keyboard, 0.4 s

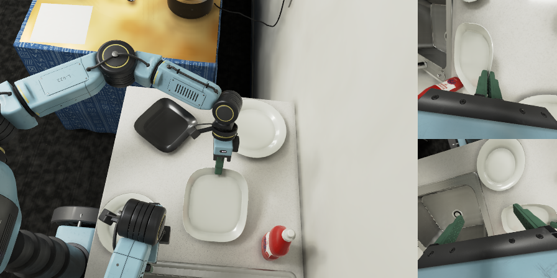R -74 804 130, 0 100 0, 7 0 100, 110. L 94 902 354, -3 88 -48, 6 48 88, 4. Camera 1924, 6 89 45, 100 -7 0

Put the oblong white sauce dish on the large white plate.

L> d1 r1 w7 k1 q2 x4
